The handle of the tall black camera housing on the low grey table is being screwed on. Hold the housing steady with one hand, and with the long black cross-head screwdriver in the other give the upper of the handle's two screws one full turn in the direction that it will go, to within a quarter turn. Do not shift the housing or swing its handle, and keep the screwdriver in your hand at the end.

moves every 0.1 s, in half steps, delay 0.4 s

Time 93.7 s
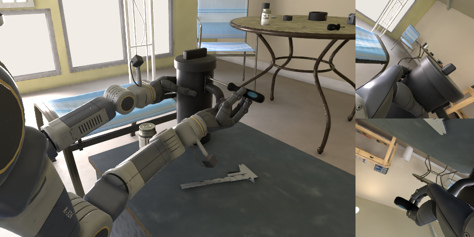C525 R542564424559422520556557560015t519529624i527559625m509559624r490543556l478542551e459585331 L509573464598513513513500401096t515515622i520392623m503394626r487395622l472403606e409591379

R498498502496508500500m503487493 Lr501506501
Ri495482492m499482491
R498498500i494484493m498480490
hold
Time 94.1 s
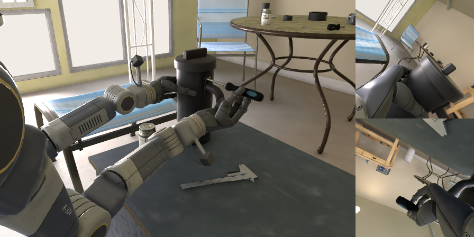C525 R541564424559422520559558556015t517529624i524561625m502558624r490543556l478542551e459584333 L509573464598513513513500401096t515515622i520392623m503394626r487395622l472403606e409591379

Ri496482492m502482491
Ri497479491m506487493
R498498498504496500500
R498500498506492503500t503539481i497480491m499482491
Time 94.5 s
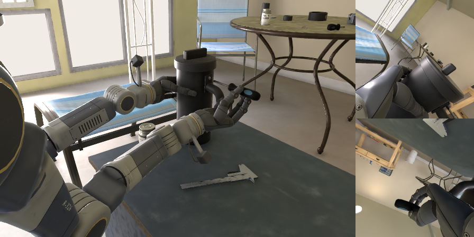C525 R541564424559422519561559553016t514530624i525560625m503561625r490543556l478542551e458583335 L509573464598513513513500401096t515515622i521392623m503394626r487395622l473402606e409591379

R500500500508492503500
R500498500508492503500
R498498500i495482493
R496498502502498500500
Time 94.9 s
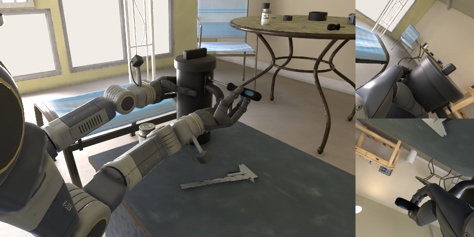C525 R541564424559422519560559554016t516530624i522561625m507561625r490543556l478542551e458583334 L509573464598513513513500401096t515515622i521392623m503394626r487395622l473402606e409591379

Rm497480490
hold
hold
R496498504 L502498496
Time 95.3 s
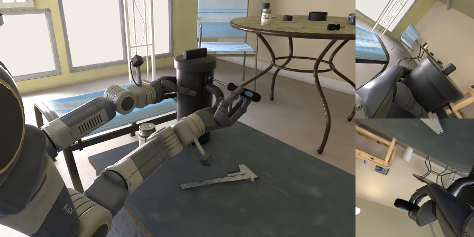C525 R541564425560422519556557560016t515530624i526560625m508561625r490543556l478542551e459584333 L509573464598513513513500401096t515515622i521392623m503394626r487395622l473402606e409591379

R491498507498502502500 L503498494t501466506i500512504
R491496507493500507500t504539481i495481492
R492494503488498515500
R490492501481498522500 L505500492
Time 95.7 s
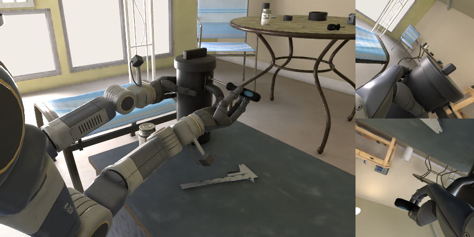C525 R541564425560422519556557560016t515530624i525560625m507561625r490543556l478542551e459584333 L509573464598513513513500401096t515515622i521392623m503394626r487395622l473402606e409591379

R490490501479498528500i497479491m498481490 Lt500469505i500512504m501514501
R492488499479498530500
R492490499477498530500e407430558
R492490497476500532500m501483492e405400572 Lt501467505r500507502
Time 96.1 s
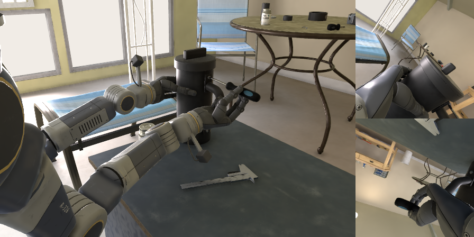C525 R540564426563425520554561558016t516530624i524561625m507561625r490543556l478542551e456583334 L509573464598513513514500401096t515514622i521391623m503394626r487394622l472402606e409591379

R494494495478500532500e422376572 L502498496
R496494496478500532500 Lt501466505i500513504m500515501
R496492496477500530500
R496492496475498529500
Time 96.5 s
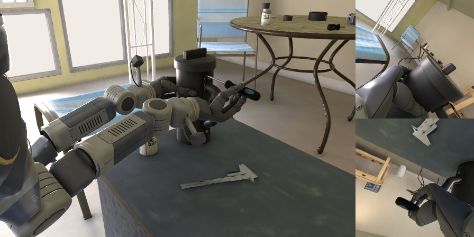C525 R540563426578447533537581545015t516530624i522561625m503560625r490543556l478542551e439574342 L509573464598513513514500401096t515514622i521392623m504394626r487394622l473402606e409592379

R500490496477498530500
R500490498476500532500t502539481
R500490498476500532500
R502490498477500530500
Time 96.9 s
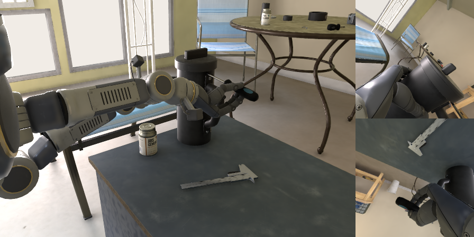C525 R539563426588473540515594530015t516530624i522561625m504560625r490543556l478542551e426548355 L509573463598513513513500401096t515514622i521392623m504394626r487395622l473402606e410592379

R502492498479500530500
R500490498479500530500
R500490498477500530500
R502490500477500530500
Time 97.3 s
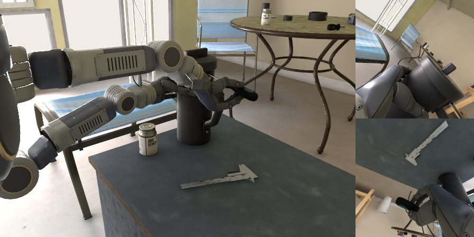C525 R539562426590502543492599513015t515530624i522561625m504560625r490543556l478542551e430531361 L509573463598513513513500401096t515514622i521392623m504394626r487395623l473402606e409592379

R504492500479500530500
R502494498483500526500
R502494498486500519500t501539481m502483491
R505496494493498511500 L498500500t499466505i500511503
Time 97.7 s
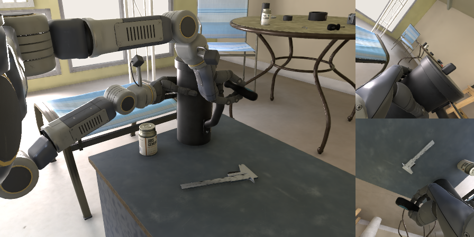C525 R538562426586530540469595496015t515530624i522561625m504560625r490543556l478542551e440520365 L509573463598514513513500401096t516514622i521392623m504394626r487395623l473402606e409592379

R505498491 L498500502
R505500489500500500500 L498498504
R505500491m496480490 Lt499464505i500512504r501508501
Lt500462505m500516501
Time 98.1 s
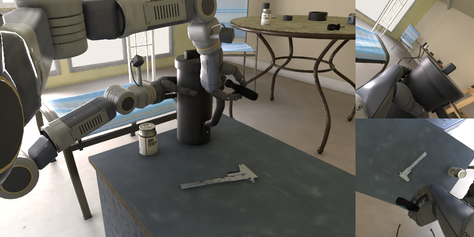C525 R539561426579551535452586483015t515530624i522561625m505560625r490543556l478542551e453514367 L509573463598514513513500401096t516514622i521392623m504394626r487395623l473402606e409592379

R500498498t508538482i498482492m496478488
Lt500463505
Lt500464505i500512504m501515501r500508502
R500496498502500498500t510537483i496486494m493476488
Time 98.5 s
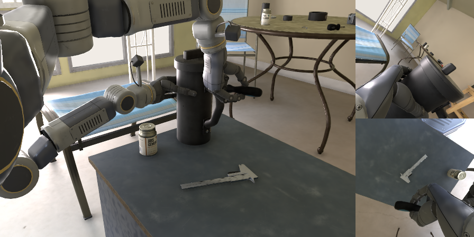C525 R540561424578553535450585482015t510531623i523559625m509563626r490543556l478542551e454513367 L509573464598514513513500401096t515514622i521393624m504394626r488395622l473402606e409592379

R502484496507500489500t511535484i495487495
R503472494513498477500t511534485i496488495m494477488 Lt500465505i499511503r500507502
R499476494517498474500t510534485m495478488
R498488496519500474500t507534485i497485493m498481490
